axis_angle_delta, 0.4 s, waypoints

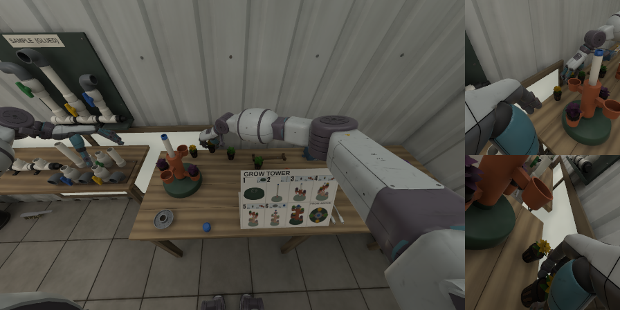R 809 105 104, 25 -7 -97, 27 96 0, 43, tips 22 26 153, 30 88 155, 6 89 155. L 613 540 281, -21 -38 -90, -87 50 0, 119, tips 22 14 152, 30 -130 154, 6 -130 154. Base. Camera 133 -3 785, 66 -2 -75, -4 -100 0

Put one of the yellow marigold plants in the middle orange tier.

right position: -4.8 6.3 11.9; rotation: 0.68 0.72 0.16 0.1; gripper: 2.8; thumb: 0.1 1.2 -0.2; index: 0.0 -0.7 -0.1; middle: 0.0 -0.5 -0.1
left position: 0.0 0.0 0.1; rotation: 0.66 -0.74 0.10 0.1
base: 0.0 0.0 0.0
